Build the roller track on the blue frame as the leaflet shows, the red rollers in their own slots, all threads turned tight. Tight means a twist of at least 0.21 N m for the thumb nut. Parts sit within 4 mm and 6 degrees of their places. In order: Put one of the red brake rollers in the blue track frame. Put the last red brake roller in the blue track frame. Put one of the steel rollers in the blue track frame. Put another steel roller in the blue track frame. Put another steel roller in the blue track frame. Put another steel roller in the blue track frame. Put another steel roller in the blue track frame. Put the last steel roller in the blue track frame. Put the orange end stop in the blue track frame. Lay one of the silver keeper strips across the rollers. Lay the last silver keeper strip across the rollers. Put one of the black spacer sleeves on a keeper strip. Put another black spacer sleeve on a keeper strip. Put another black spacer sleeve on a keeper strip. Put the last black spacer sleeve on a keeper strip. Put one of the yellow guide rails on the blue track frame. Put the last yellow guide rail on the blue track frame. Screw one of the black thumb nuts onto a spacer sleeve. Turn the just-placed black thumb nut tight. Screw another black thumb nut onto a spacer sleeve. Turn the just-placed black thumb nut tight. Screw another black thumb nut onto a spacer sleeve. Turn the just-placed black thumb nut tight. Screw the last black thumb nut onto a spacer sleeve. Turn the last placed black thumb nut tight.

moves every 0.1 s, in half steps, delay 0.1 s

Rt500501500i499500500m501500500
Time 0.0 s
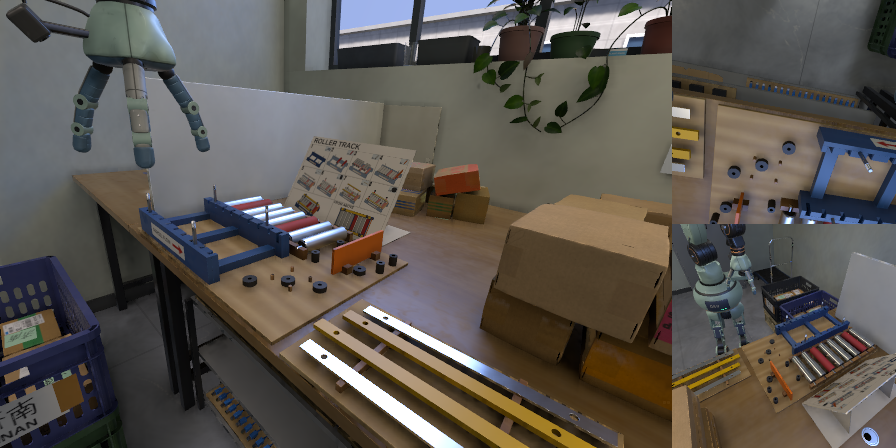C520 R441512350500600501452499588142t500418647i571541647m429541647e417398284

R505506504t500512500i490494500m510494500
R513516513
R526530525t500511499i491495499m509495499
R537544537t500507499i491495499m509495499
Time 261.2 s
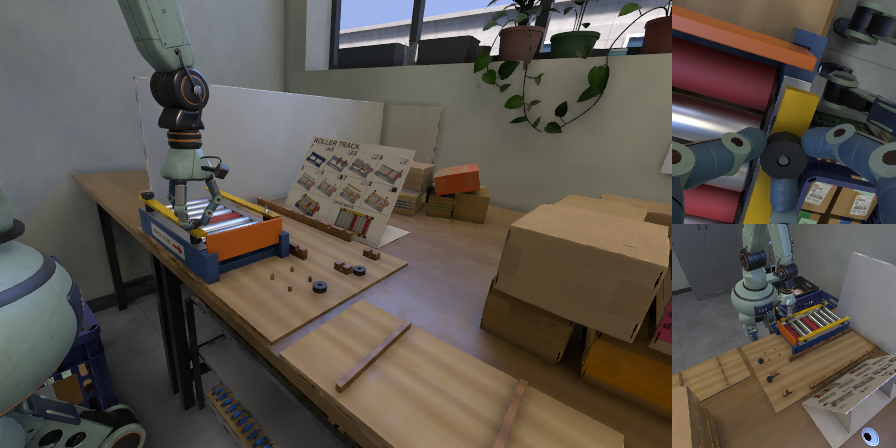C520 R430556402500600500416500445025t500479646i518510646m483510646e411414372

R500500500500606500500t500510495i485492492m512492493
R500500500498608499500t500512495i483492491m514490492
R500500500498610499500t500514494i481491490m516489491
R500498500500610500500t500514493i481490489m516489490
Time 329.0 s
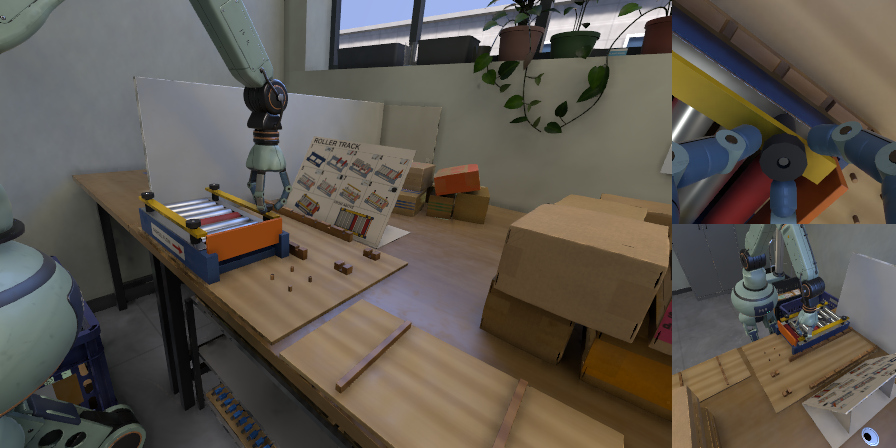C520 R461555436500600500592500462035t500475646i522513647m478512647e426429389

R500500500502382501500
R500500500502382501500
R500500500500380503500
R500500500499382502500
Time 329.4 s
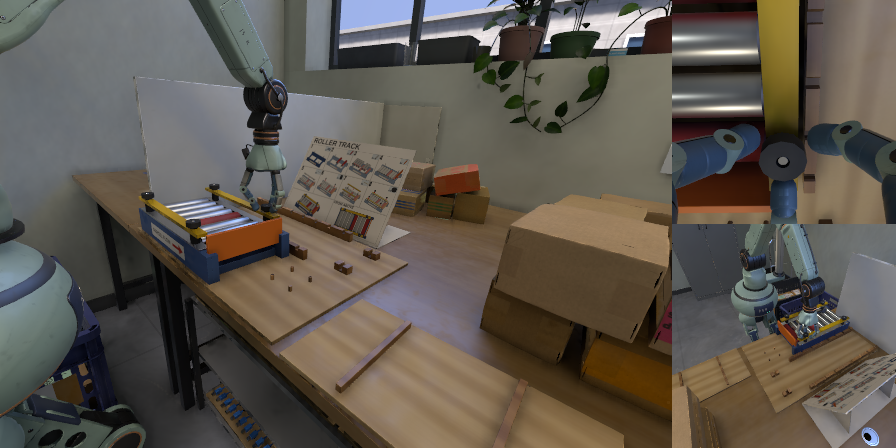C520 R461555436500600500588500548035t500474646i522513647m478513646e426429389

R500500500500382500500
R500500500502382501500
R500500500502380501500
R500500500500380500500
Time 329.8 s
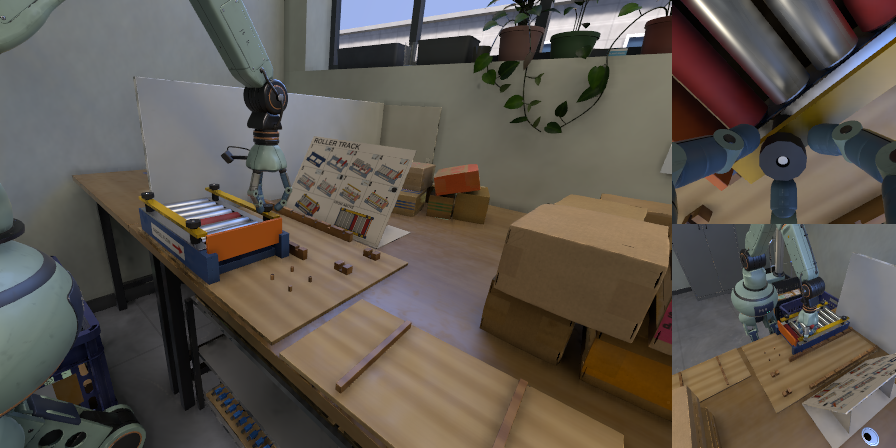C520 R461555436500600500517500598035t500474646i522513647m478513646e426429389

R500500500500380500500
R500500500499380502500
R500500500499382502500
R499500502502382501500
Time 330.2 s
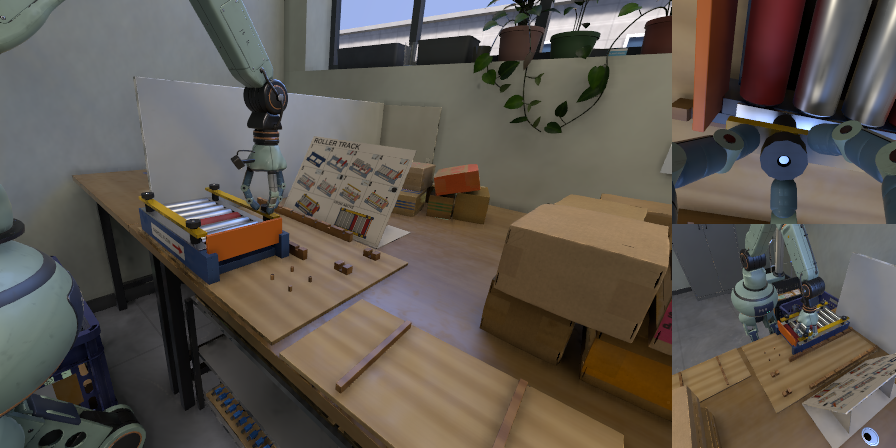C520 R461555436500600500433500574035t500474646i522513647m478513646e426429389

R500500500502382501500
R500500500502380501500
R500500500502380501500t500504500i496498500m504498500
R500500500500382500500
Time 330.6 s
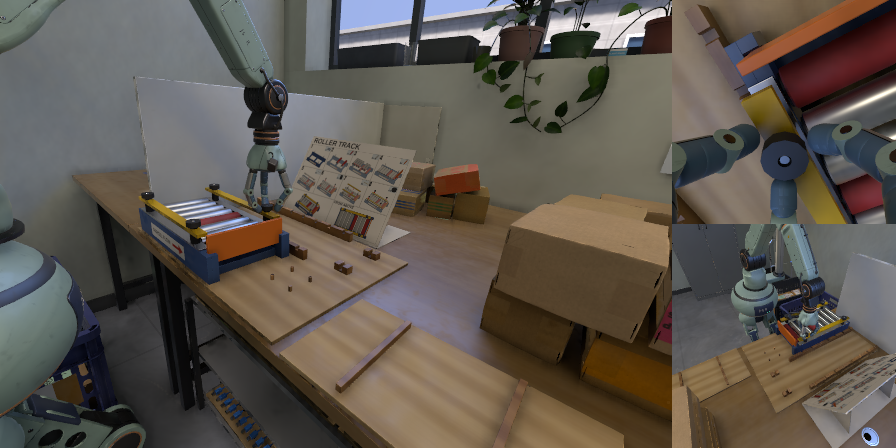C520 R461555436500600500400500494035t500474646i522513647m478513646e426429389

R500500500500390500500t500504500i496498500m504498500
R500500500500432500500t500504500i496498500m503498500
R500500500500486500500t500502499i496497498m504498498
R500500500500548500500t500505498i492494496m508495496
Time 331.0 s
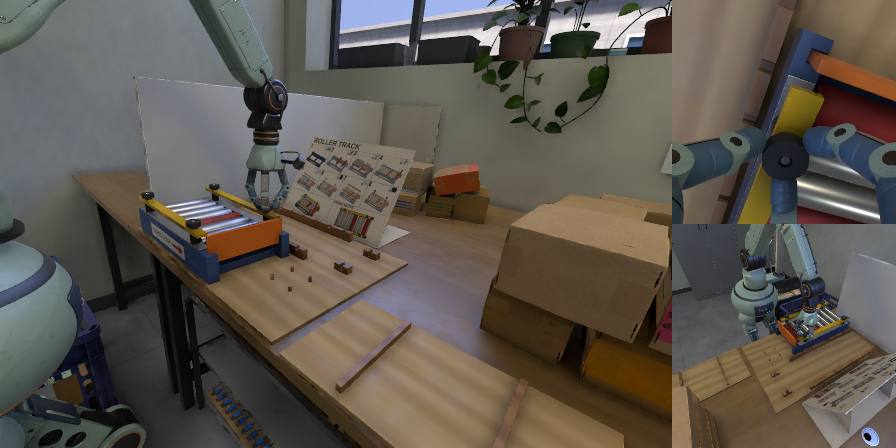C520 R461555436500600500422500437026t500479646i518511647m482510647e426429389

R500500500500596500500t500507496i489493494m511494494
R500498500500616500500t500506497i490496495m508495496
R500498500498620499500t500507497i489496495m508495496
R500498500498618499500t500508496i488495494m509494495
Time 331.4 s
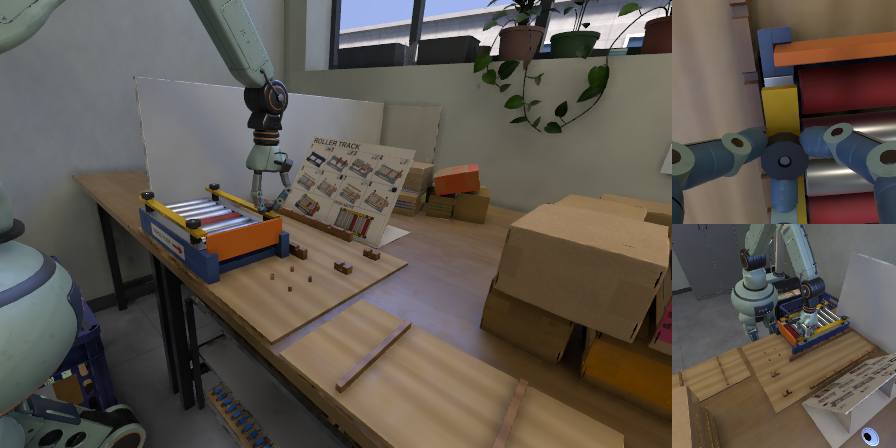C520 R461556436500600500400500502024t500479646i518509646m483510646e426429389

R500498500498618499500i487495494m510493495
R500498500500618497500
R500498500500618497500
R500498500500620500500m510494495
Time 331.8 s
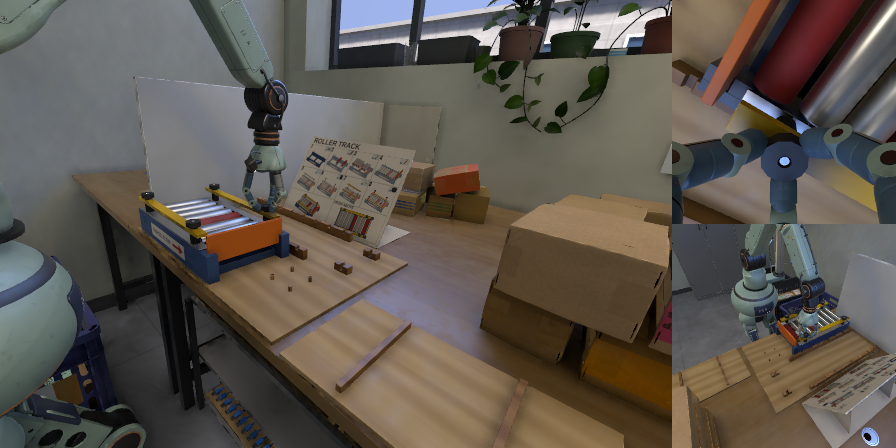C520 R461556436500600500430500571024t500479645i518510646m483509645e426429389

R500498500500620500500
R500498500498618499500
R499498502498618499500
R499498502500620500500
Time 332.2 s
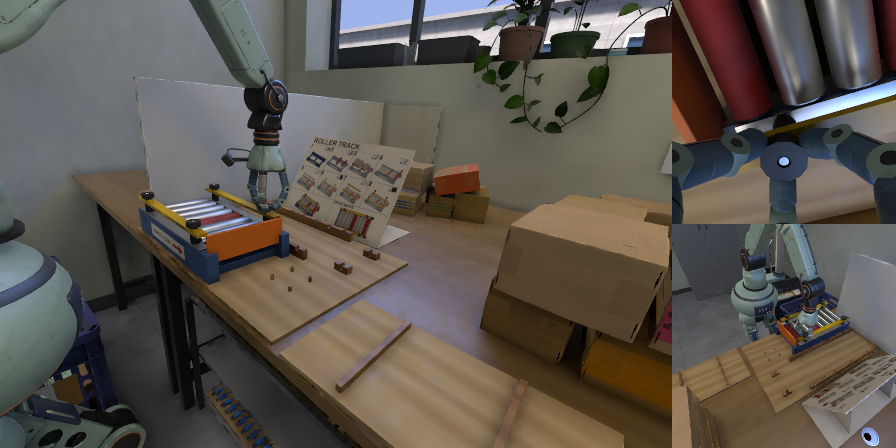C520 R461556436500600500523500597024t500479645i517510646m483509645e426430389

R500498500501618498500
R500498500500618497500
R499498502498620499500
R499498502500620500500
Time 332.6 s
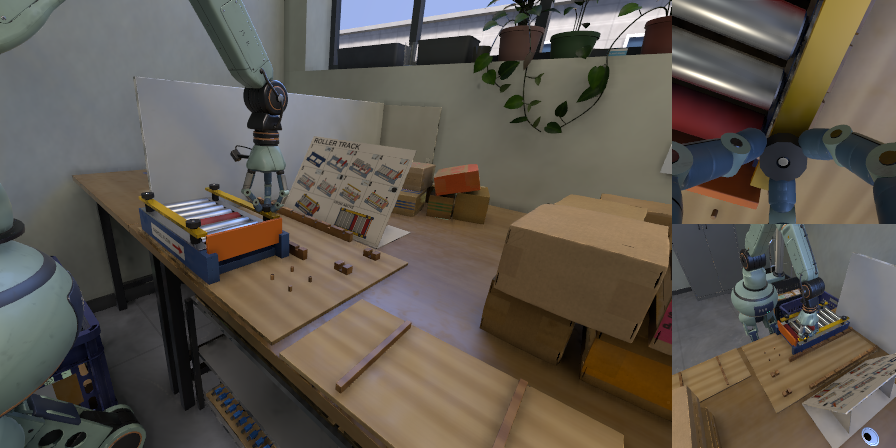C520 R461556436500600500590500543024t500479645i517510646m483509646e426430389

R500498500500620500500t500509497i490495495
R500498500498618499500
R500498500498618499500
R500498500500620497500
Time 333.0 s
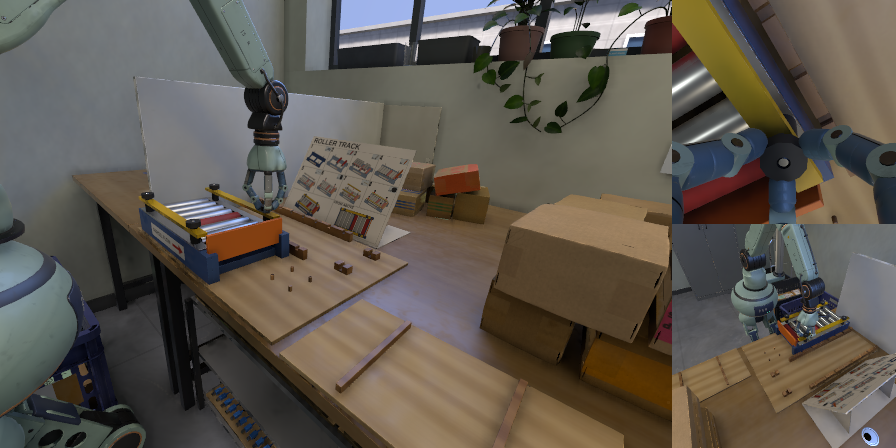C520 R461556436500600500590500457024t500480646i517510646m482509646e426430389

R502498501500620497500
R502498501500618500500
R500498500500618500500
R500498500500618497500
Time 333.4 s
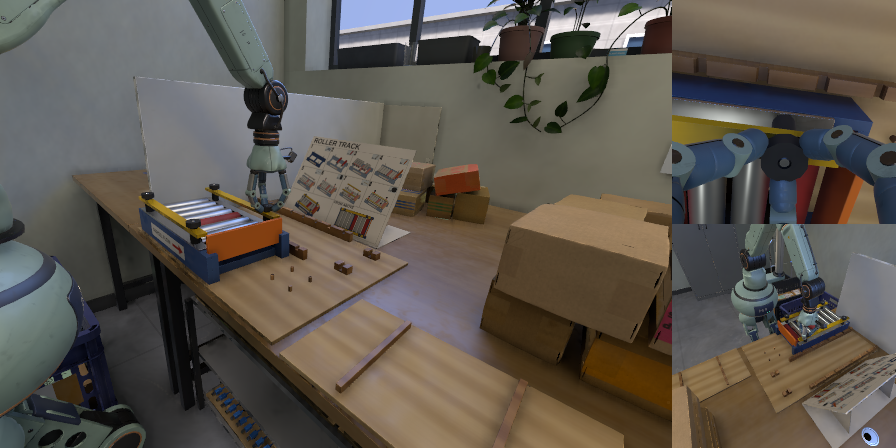C520 R461556436499600500522500402024t500480646i517510646m483509646e426430389

R500498500500610497500t500506497i492495496m509495496
R500498500498572499500t500502499i497498499m503498499
Rt500499500i501501500m499500500
R500498500500504500500t500497500i502502500m497501500
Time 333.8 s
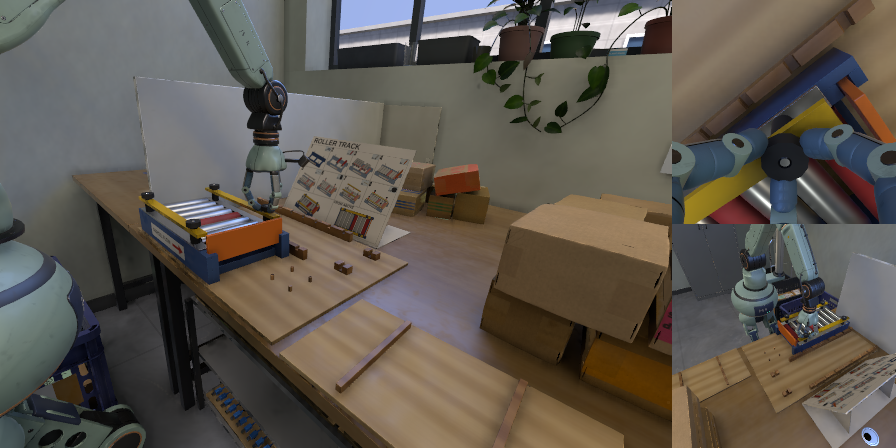C520 R461556436500600500459500409025t500479646i518510646m482510646e426430389

R500500500t500497500i502502500m497501500
R500500500
Ri502501500m498501500
R500500500500492500500t500499500m498501500
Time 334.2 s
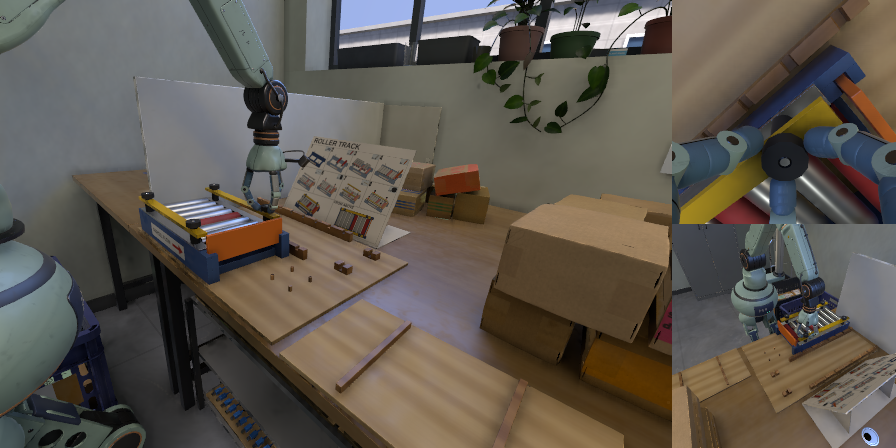C520 R461556436500600500459500409031t500476646i520512646m479511646e426429389

R500500500500452500500i502501500m499502500
R500500500500410500500t500498500m499501500
R500500500500388503500t500499501
R500500500500386503500t500499501
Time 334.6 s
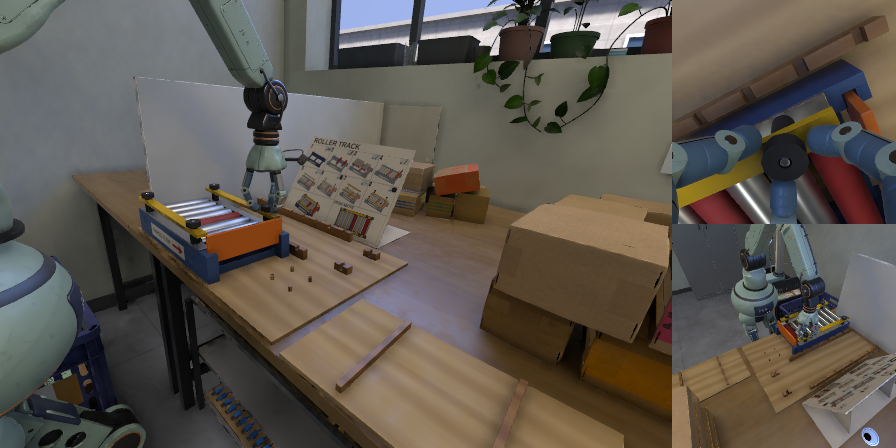C520 R461556436500600500504500400034t500475646i522513646m478512646e426429389

R500500500502386501500
R500500500502384501500
R500500500502382501500
R500500500500384500500
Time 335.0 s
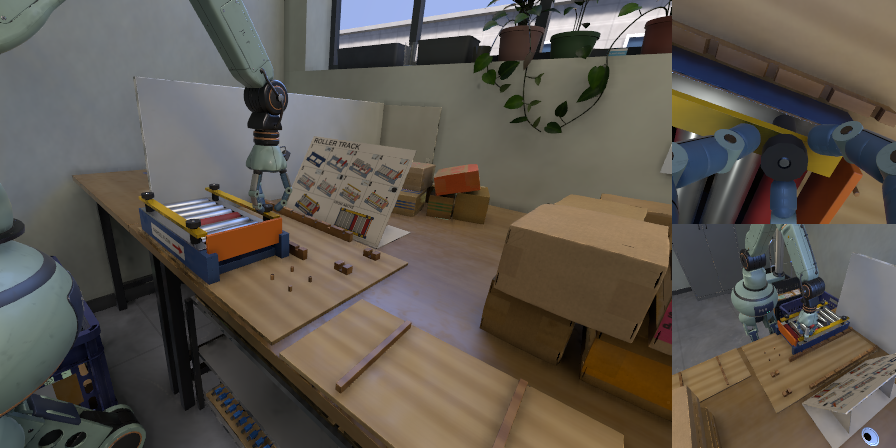C520 R461556436500600500579500438035t500474647i522513646m478512646e426429389

R500500500500384500500
R500500500500386503500
R500500500500386503500
R500500500502384501500
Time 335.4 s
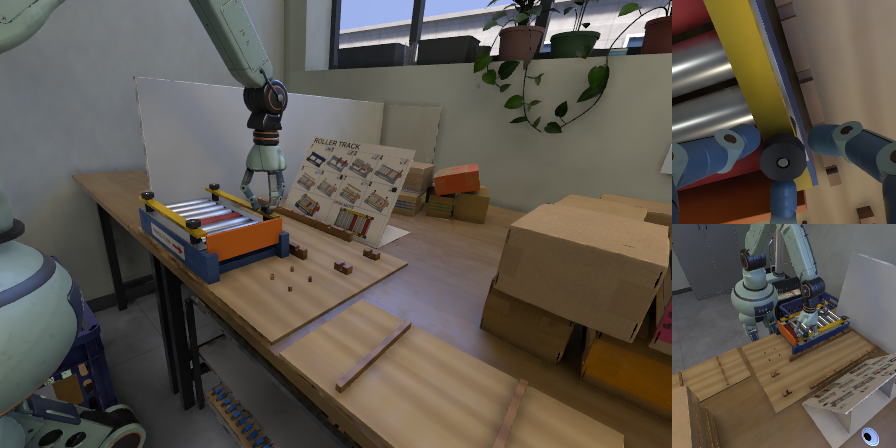C520 R461556436500600500598500520035t500474647i522513646m478512646e426430389

R500500500500382500500
R500500500500384500500
R500500500502386501500
R500500500500386503500
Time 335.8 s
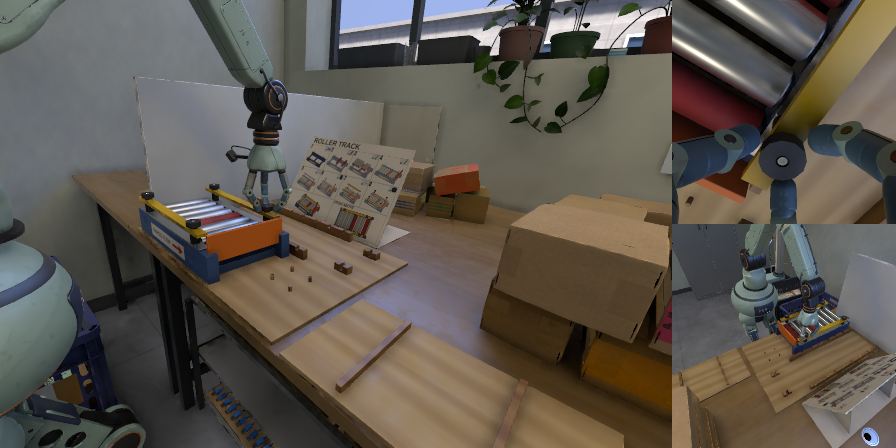C520 R461556436500600500547500588035t500474647i522513646m478512646e426429389

R500500500499384502500
R500500500500382500500
R500500500502384501500
R500500500502386501500
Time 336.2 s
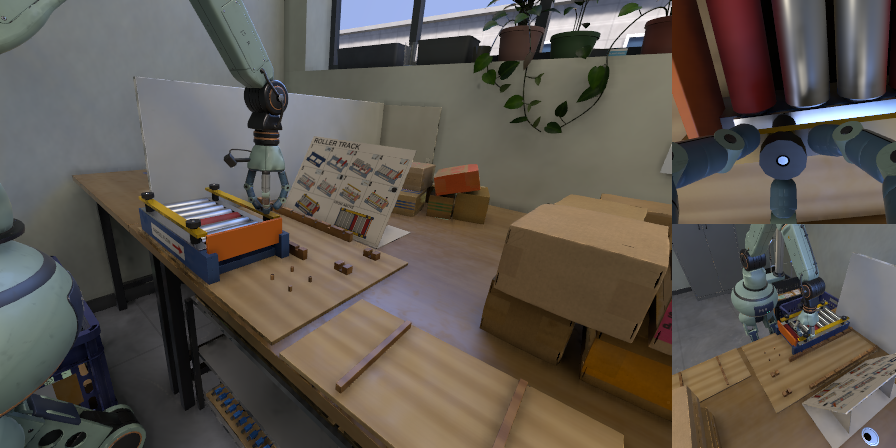C520 R461556436500600500462500593035t500474647i522513646m478512646e426429389

R500500500500384500500
R500500500500384500500
R500500500502384501500
R500500500502386501500t500506500i496497500m504498500
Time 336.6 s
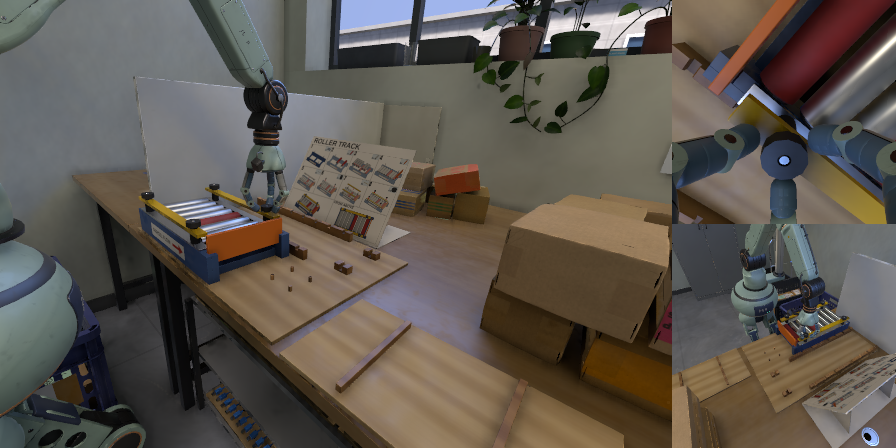C520 R461556436500600500405500531035t500474647i522513646m478512646e426429389

R500500500500386500500t500503500i499499500m501500500
R500500500500394500500t500507497i492495497m509495497
R500500500500434500500t500505500i496498500m504498500
R500500500500480500500
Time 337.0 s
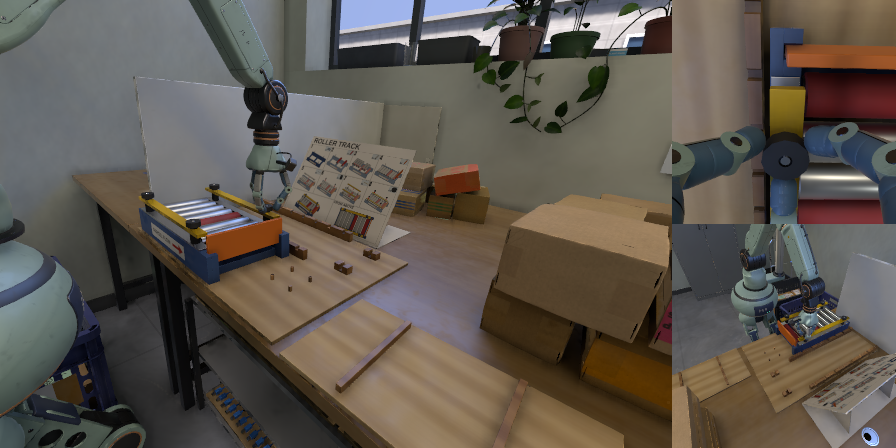C520 R461556436500600500411500454026t500479646i518511646m482510645e426429389

R500500500500500500500t500502499i497497499m503499499
R500502500500512500500t500508495i489492493m512494494
R500502500500550500500t500514492i481487488m519490489
R500500500500588500500t500515492m519490489
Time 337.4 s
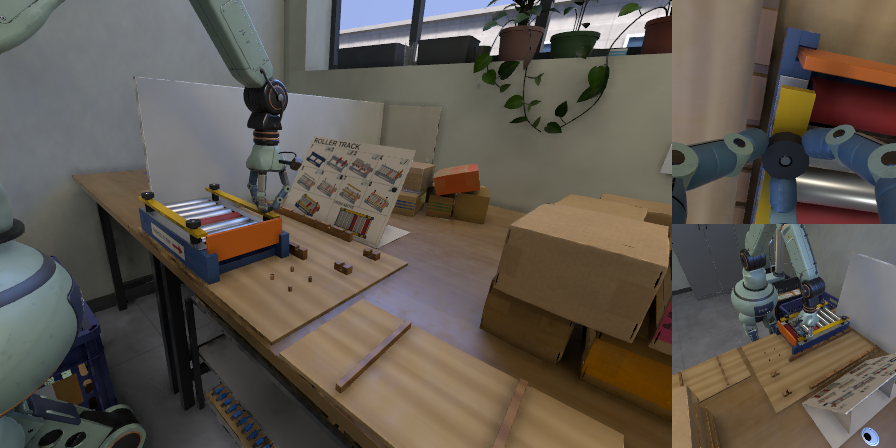C520 R461556436500600500409500458023t500480646i518510646m483509645e426430389

R500500500498606499500t500514493i481489489
R500500500498608499500m517491490
R500500500500610500500
R498498499500610500500
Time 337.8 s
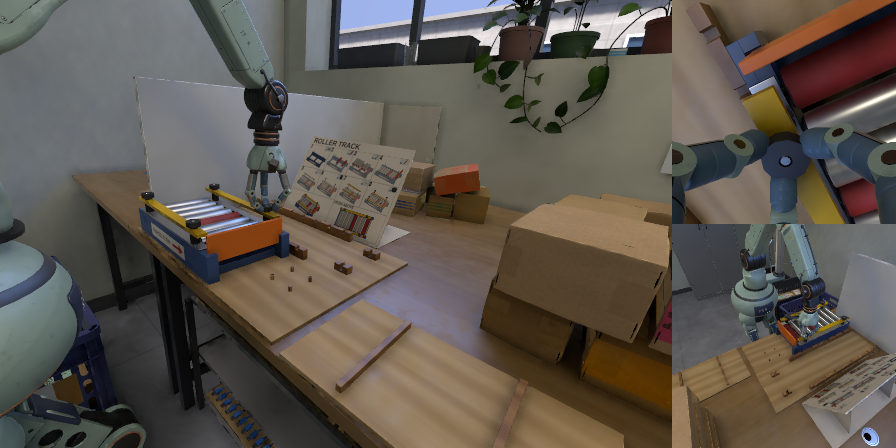C520 R461556436500600500406500534022t500481645i518510645m484509645e426430389

R498498499498610499500
R498500499498608499500
R499500502498608499500
R499500502498608499500
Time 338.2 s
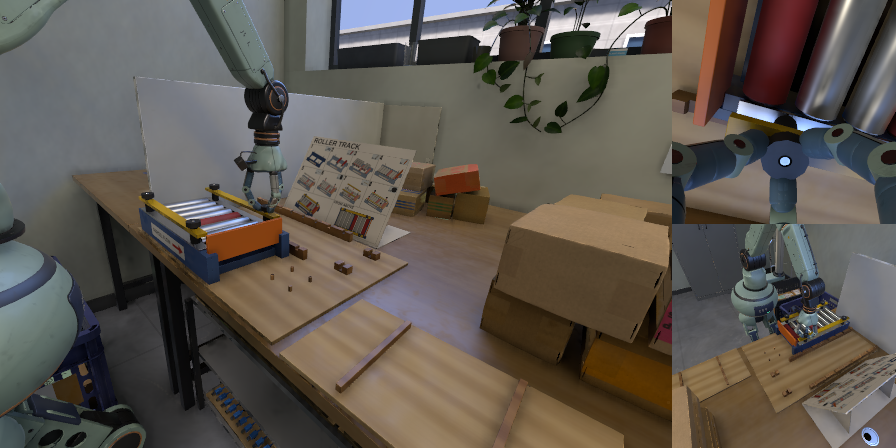C520 R461556436500600500462500592022t500481645i517510645m484509645e426430389

R499498502501608498500
R499498502501608498500
R499500502498608499500
R499500502498608499500
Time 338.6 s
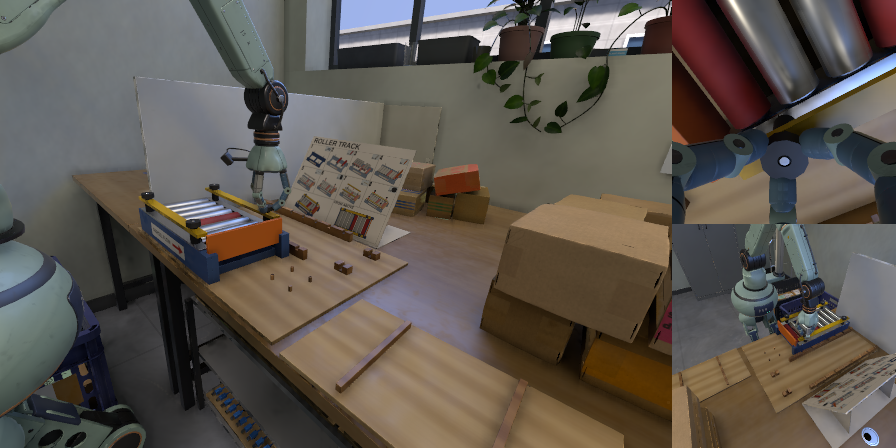C520 R461556436500600500531500595022t500480645i517509645m484508645e426430389

R499500502501608498500
R499500502501610498500
R499498504500610500500
R499500504498610499500t500515493i479493489m515489491
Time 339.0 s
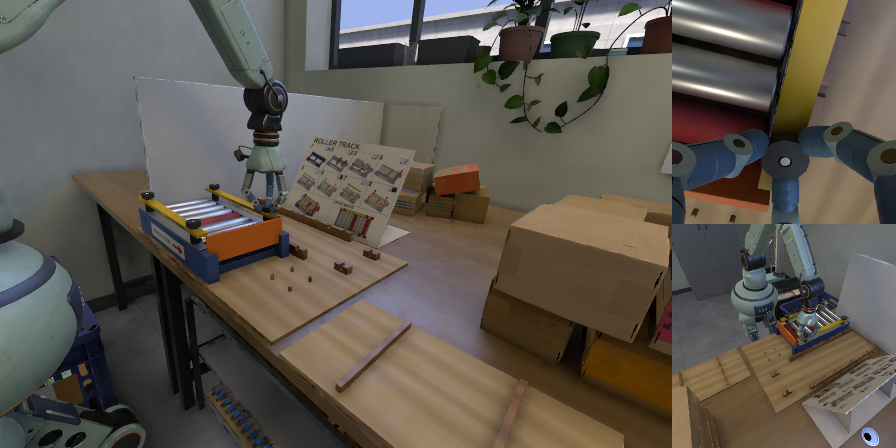C520 R461556436500600500595500532023t500481645i519507645m486512645e426430389

R502500501498608499500t500509496i485501494m508488494
R502498501501610498500t500510495i482503493m508484493
R502500501501610498500t500512495i479503492m509481492
R500500500498604499500t500514494i477503491m511478490
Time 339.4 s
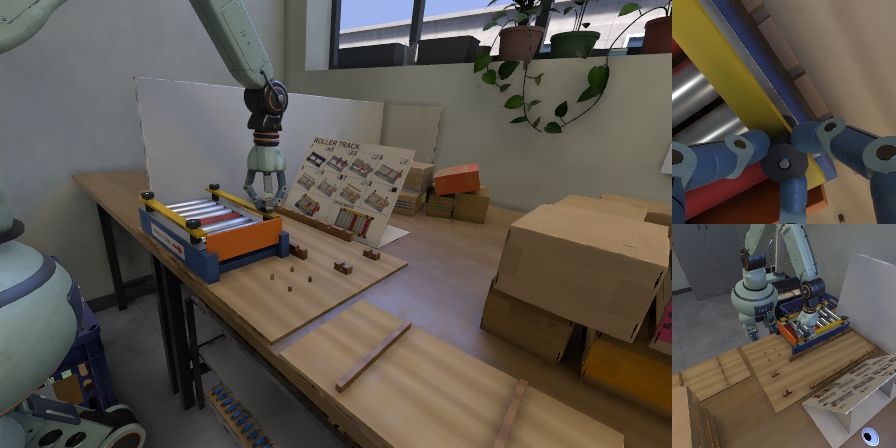C520 R461556436500600500593500463022t500481645i519503644m487515645e426430389

R500498500498566499500i477505491m510477490
Ri476507490m509474489
R501500498500506500500t501514493i476509491m507472489
hold
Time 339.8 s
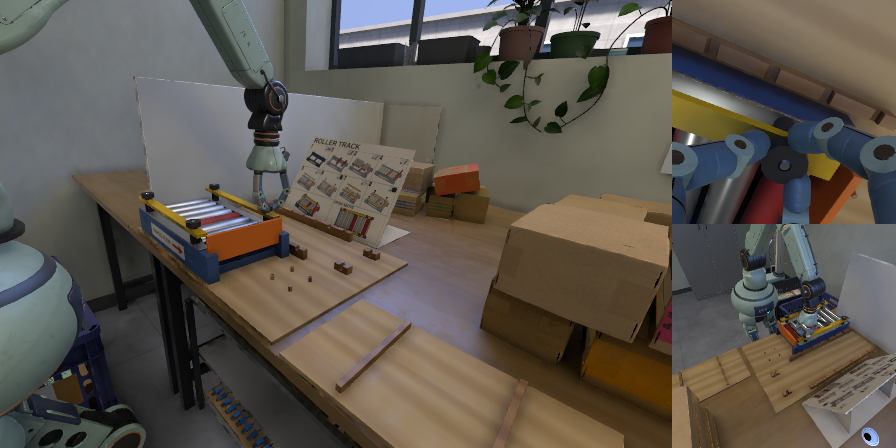C520 R461556437500600500565500424022t500481645i518501644m488517645e426430389

R498498496500504500500
R495500496500520500500t501515493i480506492
R494500498500534500500t501516492i484501492m509473488
R494500498500526500500
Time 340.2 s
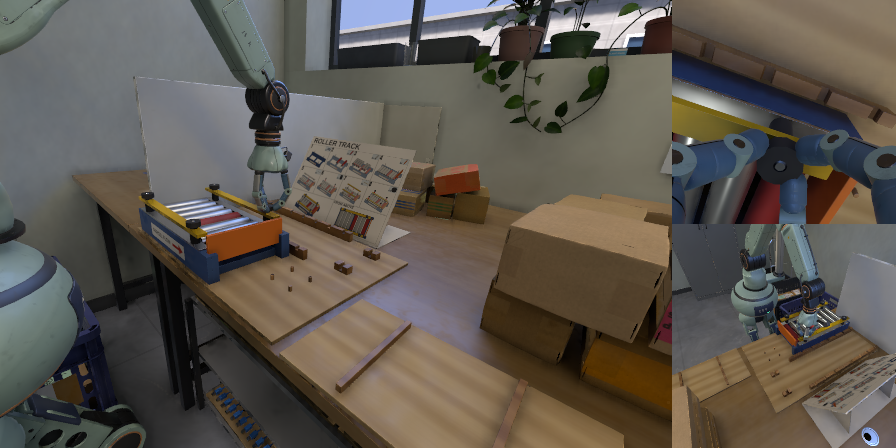C520 R462556437500600500557500418021t500481646i513510644m487516645e426430389

R494500498500512500500
hold
hold
R493500499499498502500t501512495i490498496m508480492
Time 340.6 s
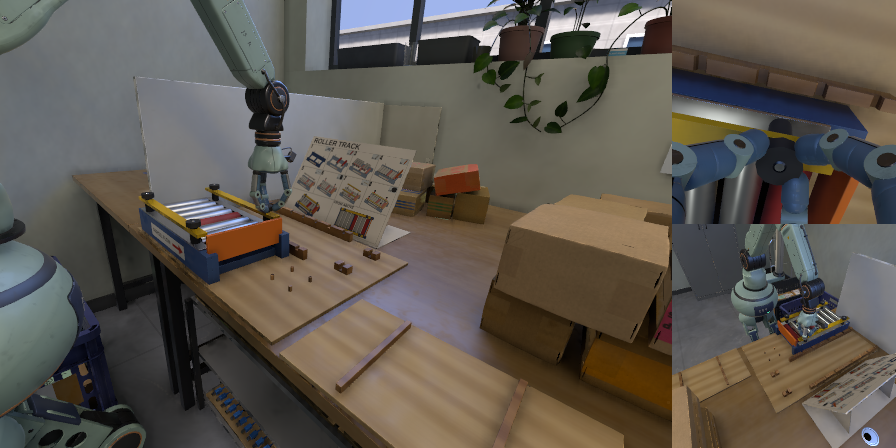C520 R462556436500600501550500413021t500481645i513509644m487516645e426430389

R493500499499494502500t500504498i496501498m503494498
Rt500499500i501501500m499500500
Rt500497500i502502500m496501500
Rt500497500
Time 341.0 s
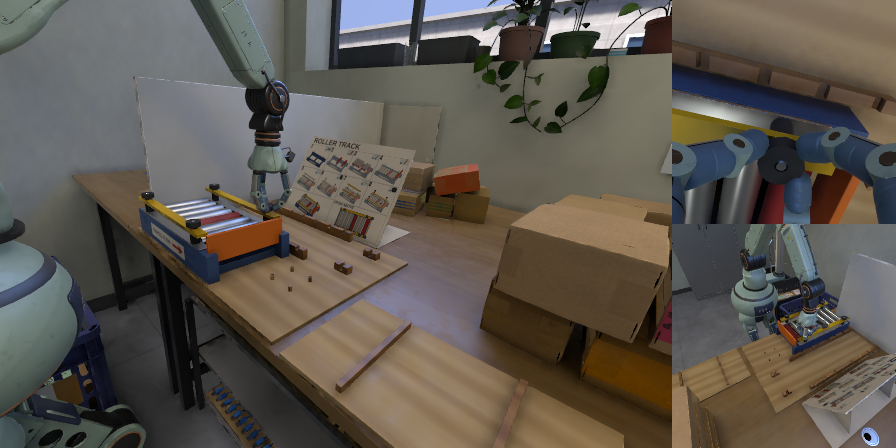C520 R461556437500600500552500415024t500480646i516509644m488519645e426430389

hold
R498498499
R498486499
R498470499i498501499
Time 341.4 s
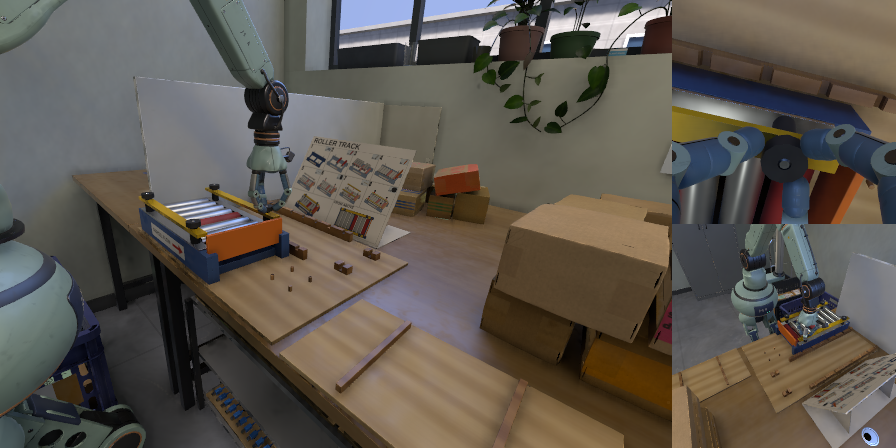C520 R461556436500600500552500415029t500477646i518510645m484518645e426430389

R500446500
R500430500t500499501i501501501m498498501
R500422500t500498501i504501502m496497502
R502426501i505501502m495496501
